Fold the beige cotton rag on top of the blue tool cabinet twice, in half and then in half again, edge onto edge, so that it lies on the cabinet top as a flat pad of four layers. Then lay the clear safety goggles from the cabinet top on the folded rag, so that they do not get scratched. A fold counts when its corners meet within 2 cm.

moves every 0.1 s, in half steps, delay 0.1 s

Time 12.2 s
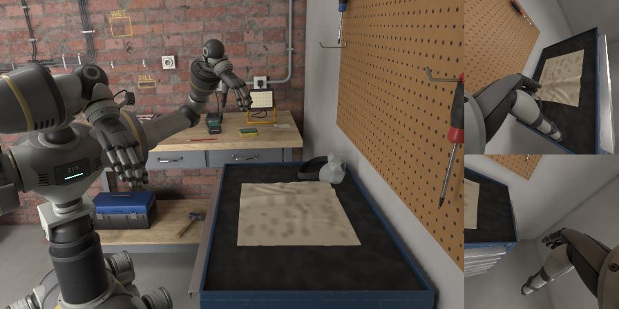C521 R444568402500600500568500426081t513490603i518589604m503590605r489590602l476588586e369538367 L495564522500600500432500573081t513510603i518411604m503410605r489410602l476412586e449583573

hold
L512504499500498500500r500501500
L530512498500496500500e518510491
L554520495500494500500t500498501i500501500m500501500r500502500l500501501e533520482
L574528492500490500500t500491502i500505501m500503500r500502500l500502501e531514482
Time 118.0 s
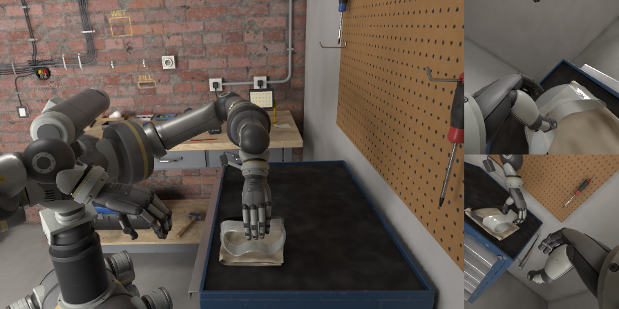C521 R458585376520598507598480503045t513510604i518568605m503568605r489569602l477570592e354568348 L504606413503600499508501600056t512495604i518426605m503426605r489426602l478426592e492561513

L497420510
L492420528496500502500
L483428551492498504500
L478436567490498507500
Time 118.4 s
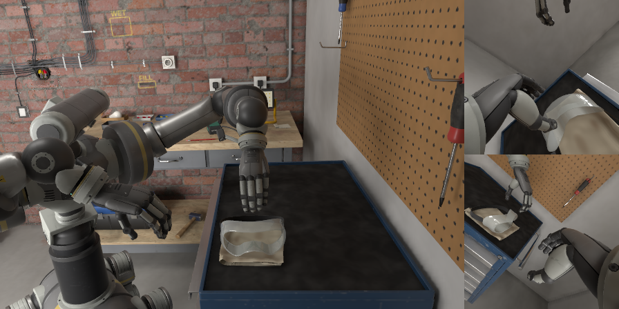C521 R458585376520598507598480503045t513510604i518568605m503568605r489569602l477570592e354568348 L503592417502600497508503600057t512495604i518426605m503426605r489425602l478427592e490558516

L474444574490498509500
L476452571490498509500
L477458565492496508500
L483466551494498506500
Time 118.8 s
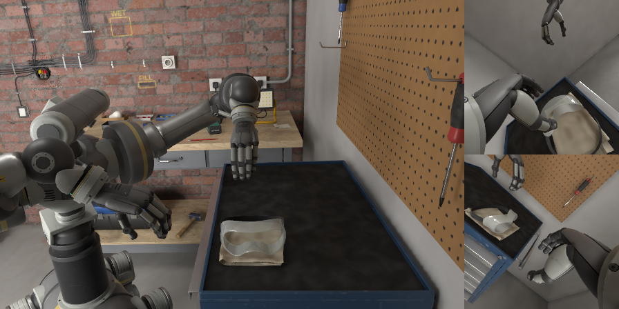C521 R458585376520598507598480503045t513510604i518568605m503568605r489569602l477570592e354568348 L498580432497599489505511599057t512495604i518426605m503426605r489425602l478427592e487563530

L486474537496498504500
L493488518
hold
L502500500
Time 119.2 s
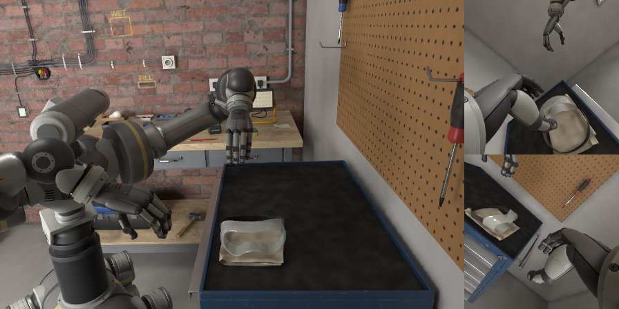C521 R458585376520598507598480503045t513510604i518568605m503568605r489569602l477570592e354568348 L495576439494599487504513599057t512495604i518426605m503426605r489425602l478427592e485568536

hold
hold
hold
hold
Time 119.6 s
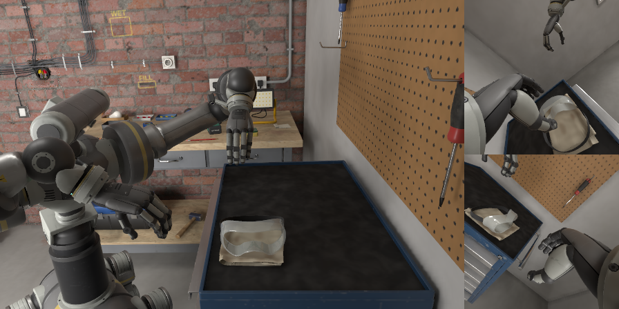C521 R458585376520598507598480503045t513510604i518568605m503568605r489569602l477570592e354568348 L495576439494599487504513599057t512495604i518426605m503426605r489425602l478427592e485568536

hold
hold
hold
hold
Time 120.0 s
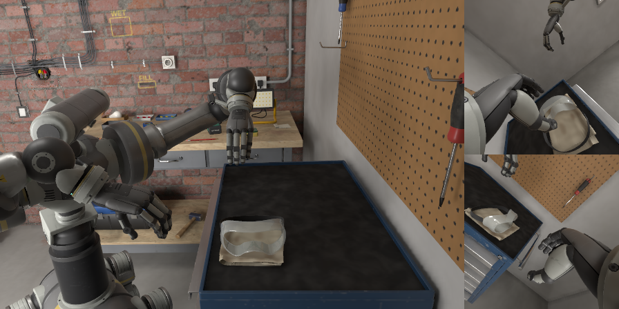C521 R458585376520598507598480503045t513510604i518568605m503568605r489569602l477570592e354568348 L495576439494599487504513599057t512495604i518426605m503426605r489425602l478427592e485568536

done
